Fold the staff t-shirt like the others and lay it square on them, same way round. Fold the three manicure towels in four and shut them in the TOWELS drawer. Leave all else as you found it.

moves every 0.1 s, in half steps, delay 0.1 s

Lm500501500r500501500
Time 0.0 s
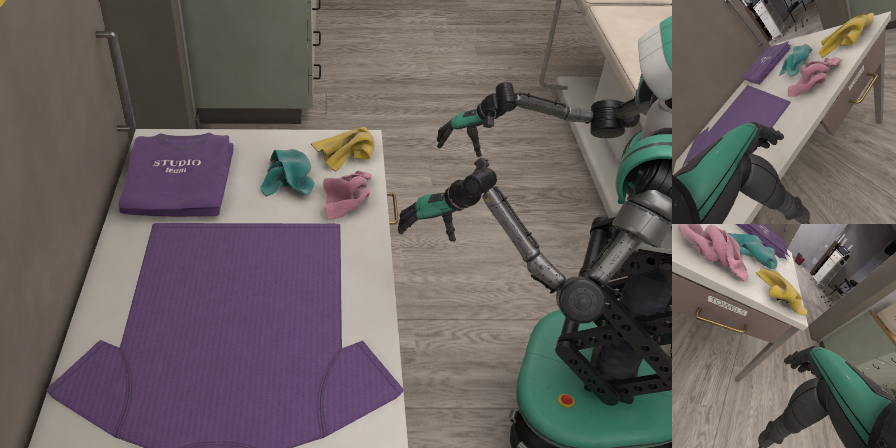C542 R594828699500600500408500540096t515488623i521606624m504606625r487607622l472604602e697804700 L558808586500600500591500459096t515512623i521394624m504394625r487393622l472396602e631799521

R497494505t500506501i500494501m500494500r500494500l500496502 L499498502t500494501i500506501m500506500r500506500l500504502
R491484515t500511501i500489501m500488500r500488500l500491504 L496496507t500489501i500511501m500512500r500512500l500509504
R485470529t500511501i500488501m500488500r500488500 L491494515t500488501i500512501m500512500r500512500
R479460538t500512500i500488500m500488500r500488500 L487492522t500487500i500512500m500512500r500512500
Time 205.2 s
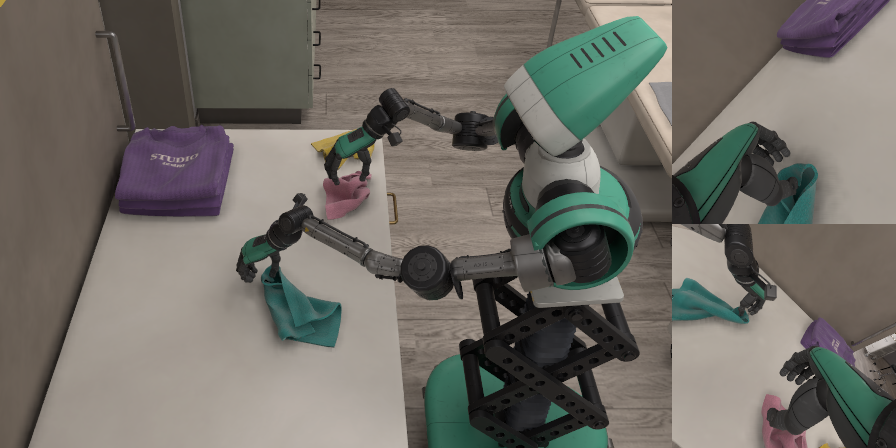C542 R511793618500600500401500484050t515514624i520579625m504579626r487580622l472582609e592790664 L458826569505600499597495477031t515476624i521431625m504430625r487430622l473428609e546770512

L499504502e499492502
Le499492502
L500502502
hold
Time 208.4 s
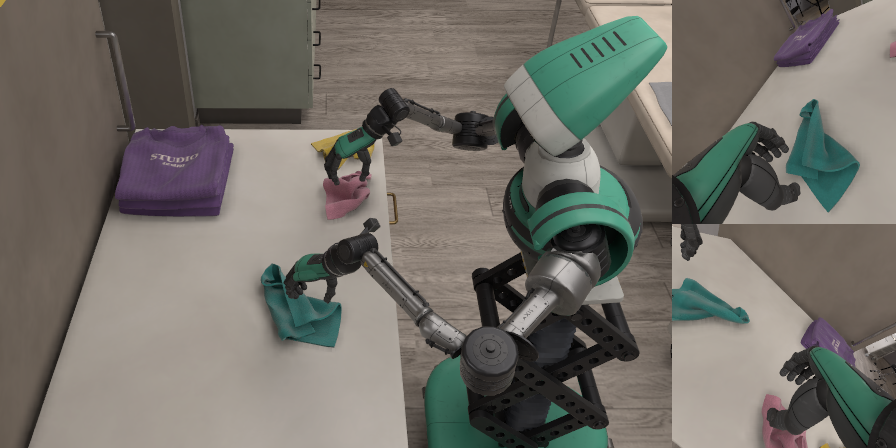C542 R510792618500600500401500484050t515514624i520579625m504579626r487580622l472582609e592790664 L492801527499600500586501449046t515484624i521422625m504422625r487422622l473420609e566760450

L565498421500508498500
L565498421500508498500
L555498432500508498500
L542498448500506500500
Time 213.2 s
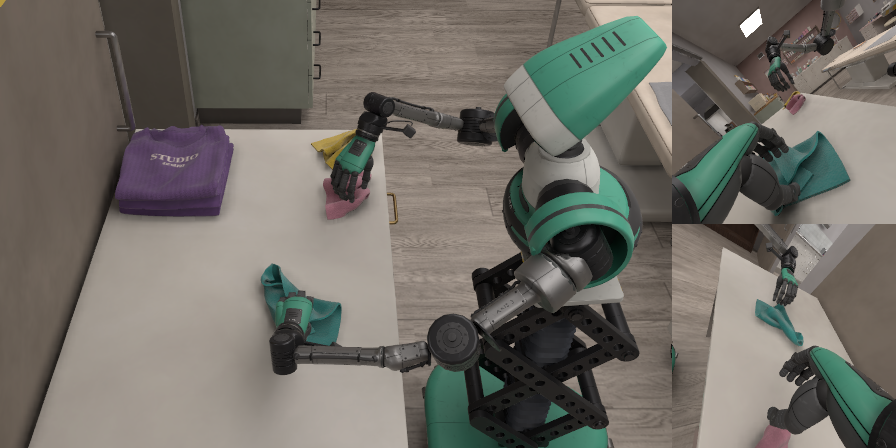C542 R515800615500600500442500419047t515516624i521578626m504578626r487578622l472580609e596789667 L485823528507587549489550414047t515484624i521422625m504422625r487422622l473420609e555775472

R502498500 L503516526
L502508514500500500500
hold
hold
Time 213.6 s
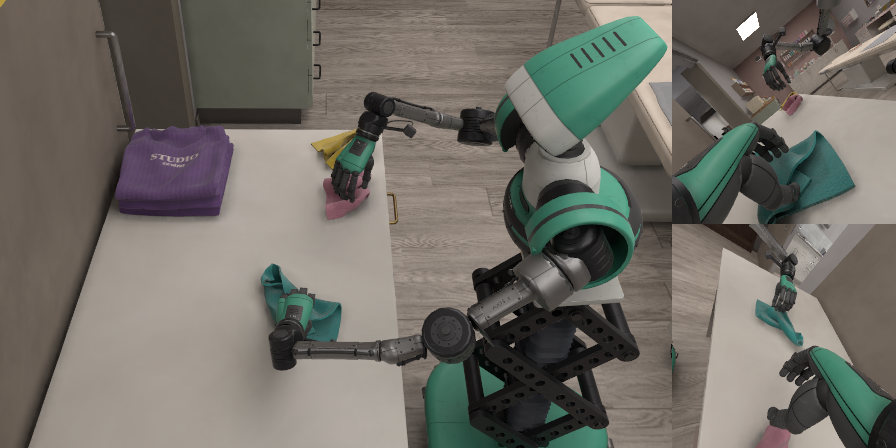C542 R516800615500600500442500419047t515516624i521578626m504578626r487578622l472580609e596789667 L485826533508587549487550414047t515484624i521422625m504422625r487422622l473420609e554776478

hold
L503500503
L504500509
L504502515500498500500
L505502519
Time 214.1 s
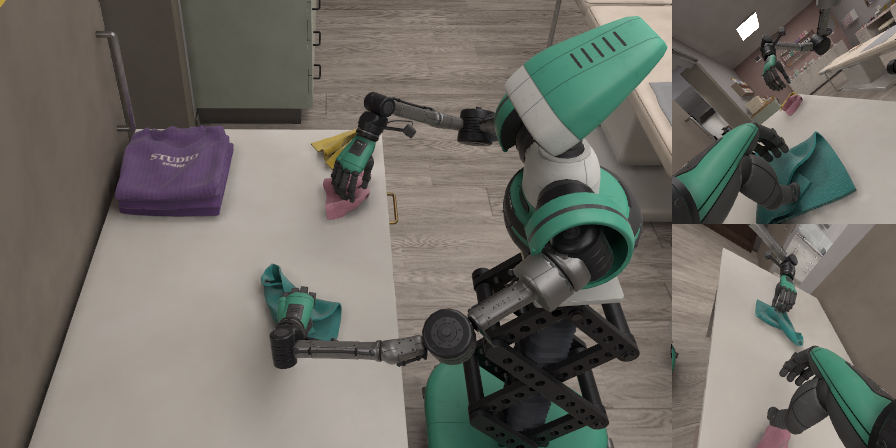C542 R516800615500600500442500419047t515516624i521578626m504578626r487578622l472580609e596789667 L486826534508587549487550414047t515484624i521422625m504422625r487422622l473420609e554777477

L507500521
L505500521e503498495
L505500521
L503498520
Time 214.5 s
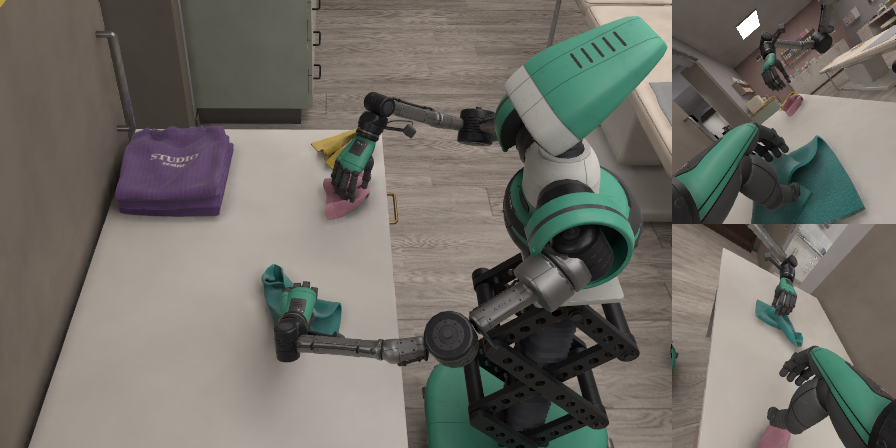C542 R516800615500600500442500419047t515516624i521578626m504578626r487578622l472580609e596789667 L487826538508587549488550414047t515484624i521422625m504422625r487422622l473420609e555778476

L504500522
L504500522
L503498518
L501498512
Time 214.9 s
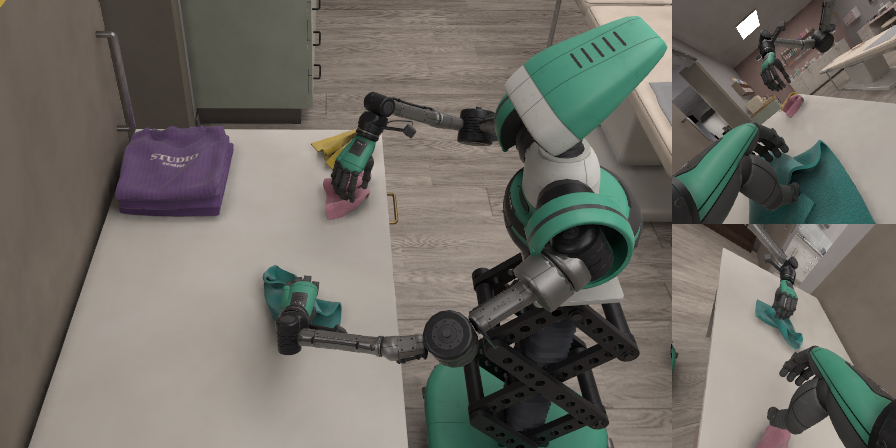C542 R516800615500600500442500419047t515516624i521578626m504578626r487578622l472580609e596789667 L488826543508587549488550414047t515484624i521422625m504422625r487422622l473420609e555778477

L501500506
hold
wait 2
L500498498t500494500i500505500m500504500r500506500l500506500
L499498496
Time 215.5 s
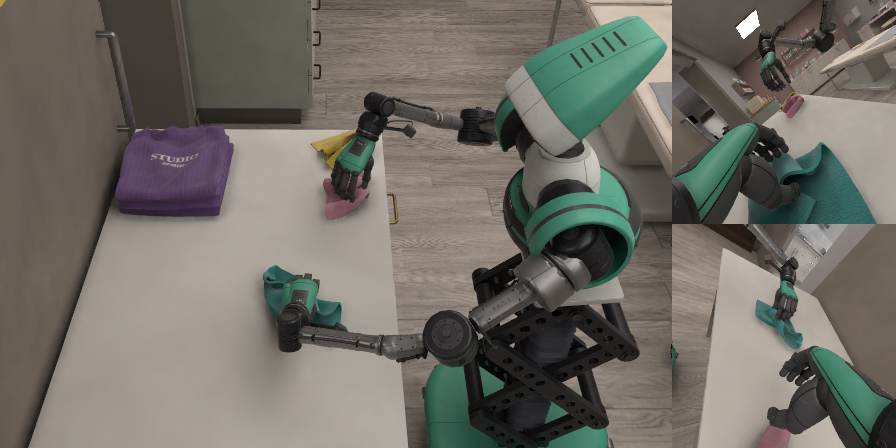C542 R516800615500600500442500419047t515516624i521578626m504578626r487578622l472580609e596789667 L488826544508587549487550414047t515484624i521422625m504422625r487422622l473420609e555778477

L499498494i500505500m500504500r500506500l500506500
L500500494t500496500i500505500m500504500r500506500l500505500
L500498494t500496500i500505500m500504500r500506500l500506500
L501498496t500496500i500505500m500504500r500506500
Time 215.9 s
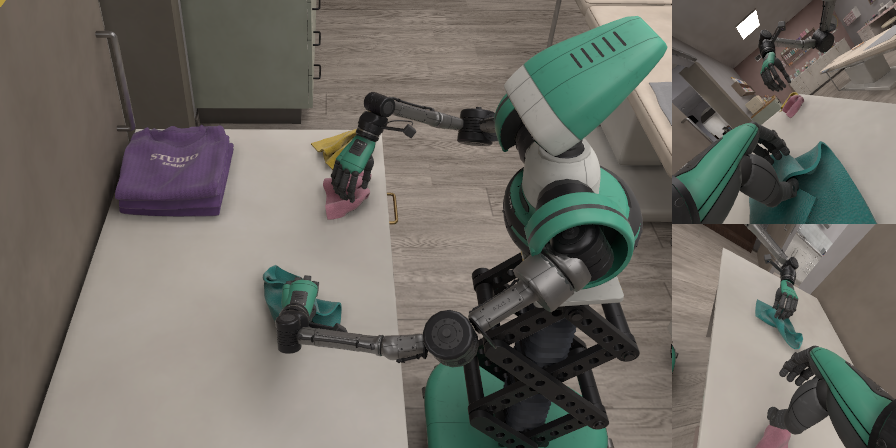C542 R516800615500600500442500419047t515516624i521578626m504578626r487578622l472580609e596789667 L488826543508587549488550414035t515478624i521429625m504427625r487429622l473428609e555778477

L499498496t500496500i500505500m500504501r500506500l500505500
L499500494t500496500i500505500m500504501r500506500l500505500
L499500494t500495500i500505500m500505500r500506499
L500498494t500495500i500505500m500506500r500506499l500504500
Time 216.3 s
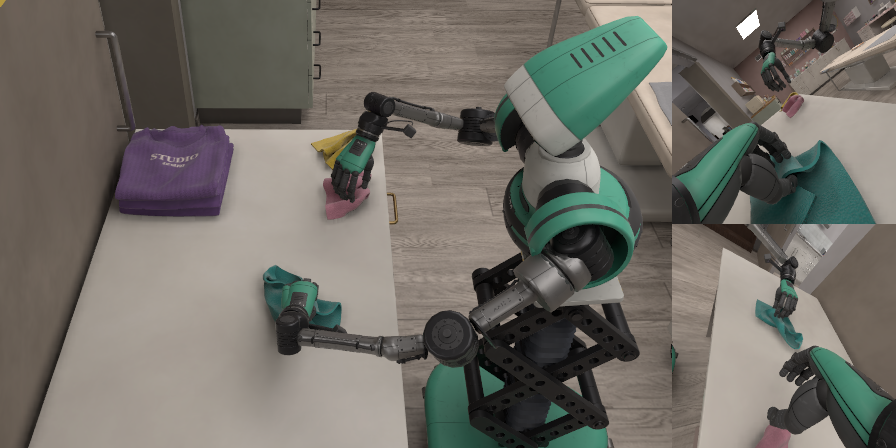C542 R516800615500600500442500419047t515516624i521578626m504578626r487578622l472580609e596789667 L487826542508587549488550414024t515473624i521435626m504432626r487437622l472434609e555778477

L501498496t500495500i500506500m500506500r500506500l500504500
L501498496t500495500i500506500m500505500r500505500l500504500
L499498494t500495500i500506500m500506500r500505500l500504500
L499498494t500495500i500506500m500506500r500506500l500504500
